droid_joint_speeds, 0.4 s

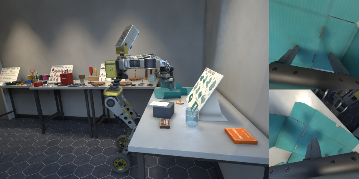R joints 92 41 -97 108 94 -77 25, 414 -116 95, -1 15 -99, -66 74 12, 0. L joints 96 15 -121 74 105 -64 52, 510 79 15, 1 0 -100, 4 100 0, 90. Torso joints 348. Base. Camera 221 -1572 418, -5 97 -23, 100 4 -6

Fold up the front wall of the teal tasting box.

[-0.03, -0.17, -0.05, 0.23, -0.16, -0.05, -0.24, 1.00, 0.00, 0.00, 0.00, 0.01, 0.00, 0.00, 0.00, 0.19, -0.001, 0.000, 0.000, 0.000]
